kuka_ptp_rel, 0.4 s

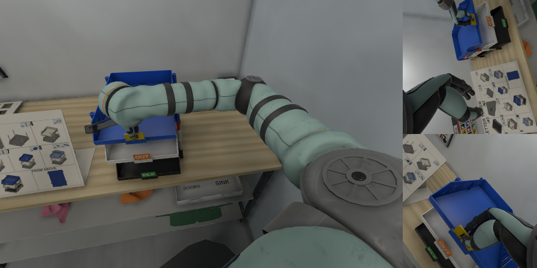R joints 69 41 -61 108 83 -118 131, 495 -89 263, -1 6 -100, 96 -29 -2, 4, tips 13 30 104, 18 48 105, 2 46 104. L joints 68 76 -49 122 81 -79 14, 508 245 396, 55 44 -71, -53 84 10, 28, tips 13 -19 105, 18 -59 106, 3 -59 105. Torso joints 359. Base. Head -34 46. Camera 75 -45 670, 55 -39 -73, -56 -83 2

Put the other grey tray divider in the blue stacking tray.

R: PTP_REL {A1 1.83, A2 0.74, A3 0.59, A4 0.39, A5 2.90, A6 -1.35, A7 0.67}
R: GRIP(25.1)
R: SET_thumb({thumb_x 0.5, thumb_y -8.7, thumb_z 0.0})
R: SET_index({index_x 0.0, index_y 9.1, index_z -0.1})
R: SET_middle({middle_x 1.0, middle_y 10.8, middle_z 0.9})
L: GRIP(28.1)
